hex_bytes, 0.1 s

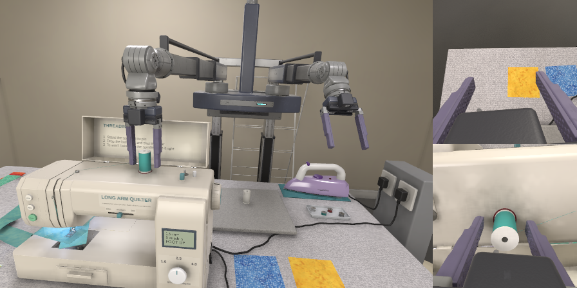R -170 206 572, 0 100 1, -98 0 21, 55. L 355 155 621, 1 79 -62, -100 0 -2, 80. Camera 1262, 1 26 97, 100 -4 0

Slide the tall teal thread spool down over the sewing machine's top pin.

8007FE7D98008008004FF8188057DE800800800000
